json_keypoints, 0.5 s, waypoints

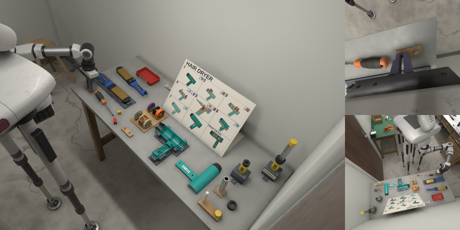R 592 68 34, -13 4 -99, 30 96 0, 8. Base. Camera -140 -793 1021, 60 27 -75, 48 -87 7
{"arm": {"points": [607.3, 62.6, 152.8, 587.4, 54.4, 34.0, 595.6, 80.9, 34.0]}, "base": [0.0, 0.0, 0.000]}

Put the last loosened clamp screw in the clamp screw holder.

{"arm": {"points": [607.1, 62.5, 154.8, 585.2, 47.2, 35.9, 597.8, 88.0, 36.0]}, "base": [0.0, -0.1, 0.000]}
